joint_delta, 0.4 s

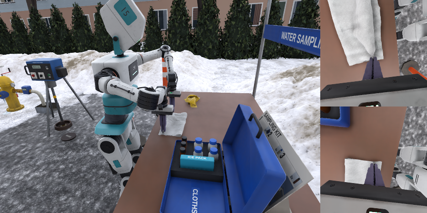R joints 85 35 -105 124 -104 77 8, 330 -111 37, 1 0 -100, -99 12 -1, 2. L joints 103 40 -125 121 84 -62 -18, 364 174 37, 0 0 -100, -99 12 0, 2. Torso joints 390. Base. Camera 479 -1127 667, -15 90 -42, 99 14 -5

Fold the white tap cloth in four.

R503501503503505503501501 L502501503498511496488501 B500500500
